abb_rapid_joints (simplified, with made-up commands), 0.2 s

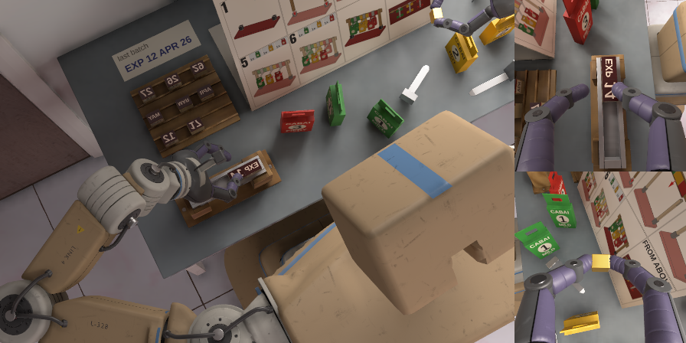R joints 28 78 -8 119 -70 26 153, 356 -300 188, 26 70 -67, 94 -35 0, 14, tips 0 -15 145, 0 15 146. L joints 73 57 -66 133 -66 7 165, 295 148 120, 0 -61 -79, -100 1 0, 25, tips 0 21 146, 0 -20 147. Torso joints 420. Base. Camera 63 221 1377, 16 -9 -98, -46 -89 0
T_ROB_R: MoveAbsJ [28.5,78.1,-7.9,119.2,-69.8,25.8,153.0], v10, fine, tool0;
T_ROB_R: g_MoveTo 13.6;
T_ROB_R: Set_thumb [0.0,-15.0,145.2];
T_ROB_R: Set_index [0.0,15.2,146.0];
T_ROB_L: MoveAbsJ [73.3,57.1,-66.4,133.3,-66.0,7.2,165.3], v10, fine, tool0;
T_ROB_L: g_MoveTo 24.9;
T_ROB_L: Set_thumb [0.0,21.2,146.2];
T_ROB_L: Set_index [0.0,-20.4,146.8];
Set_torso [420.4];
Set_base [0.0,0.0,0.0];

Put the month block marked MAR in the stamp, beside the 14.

T_ROB_R: MoveAbsJ [28.8,78.1,-7.9,119.2,-69.9,25.9,153.1], v10, fine, tool0;
T_ROB_R: g_MoveTo 0.4;
T_ROB_R: Set_thumb [0.0,5.0,136.1];
T_ROB_R: Set_index [0.0,-14.0,130.4];
T_ROB_L: MoveAbsJ [85.0,46.2,-74.7,121.3,-74.0,7.7,165.8], v300, fine, tool0;
T_ROB_L: g_MoveTo 24.4;
T_ROB_L: Set_thumb [0.0,21.1,146.2];
T_ROB_L: Set_index [0.0,-20.3,146.8];
Set_torso [419.3];
Set_base [0.2,-0.1,0.0];
